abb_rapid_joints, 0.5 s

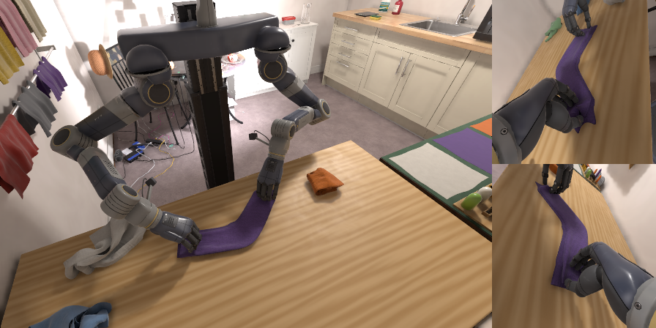R joints 82 66 -100 97 96 -57 -55, 419 -258 803, 1 3 -100, 45 89 4, 27, tips 15 26 124, 21 68 125, 4 69 125, -12 69 122, -28 71 109. L joints 67 43 -111 122 33 -62 12, 352 50 803, 2 -3 -100, -66 75 -4, 28, tips 14 -25 124, 21 -68 126, 4 -68 125, -13 -69 122, -28 -71 109. Torso joints 531. Base. Camera 840 -225 1449, -68 29 -67, 41 91 -3
T_ROB_R: MoveAbsJ [82.0,66.1,-100.5,97.1,96.4,-57.5,-55.4], vmax, fine, tool0;
T_ROB_R: g_MoveTo 27.4;
T_ROB_R: Set_thumb [15.0,26.0,124.1];
T_ROB_R: Set_index [20.9,68.2,125.3];
T_ROB_R: Set_middle [4.2,68.6,125.0];
T_ROB_R: Set_ring [-12.4,68.9,121.9];
T_ROB_R: Set_little [-27.6,70.9,108.9];
T_ROB_L: MoveAbsJ [66.8,42.9,-110.8,122.2,32.7,-62.2,11.8], vmax, fine, tool0;
T_ROB_L: g_MoveTo 28.3;
T_ROB_L: Set_thumb [14.4,-25.1,124.5];
T_ROB_L: Set_index [21.0,-68.4,125.6];
T_ROB_L: Set_middle [4.1,-68.4,125.2];
T_ROB_L: Set_ring [-12.6,-68.8,121.9];
T_ROB_L: Set_little [-27.6,-70.7,109.2];
Set_torso [530.6];
Set_base [0.0,0.0,0.0];

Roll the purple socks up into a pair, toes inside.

T_ROB_R: MoveAbsJ [81.9,67.7,-98.5,98.4,97.4,-59.0,-53.8], vmax, fine, tool0;
T_ROB_R: g_MoveTo 36.7;
T_ROB_R: Set_thumb [14.9,20.3,124.1];
T_ROB_R: Set_index [20.9,72.6,125.3];
T_ROB_R: Set_middle [4.2,73.3,125.0];
T_ROB_R: Set_ring [-12.5,73.7,121.9];
T_ROB_R: Set_little [-27.6,75.3,108.9];
T_ROB_L: MoveAbsJ [65.0,43.8,-107.1,124.3,34.8,-65.5,12.3], vmax, fine, tool0;
T_ROB_L: g_MoveTo 28.2;
T_ROB_L: Set_thumb [14.6,-24.8,124.4];
T_ROB_L: Set_index [20.9,-68.5,125.6];
T_ROB_L: Set_middle [4.2,-68.5,125.2];
T_ROB_L: Set_ring [-12.5,-68.9,121.9];
T_ROB_L: Set_little [-27.5,-71.0,109.2];
Set_base [0.0,0.1,0.0];
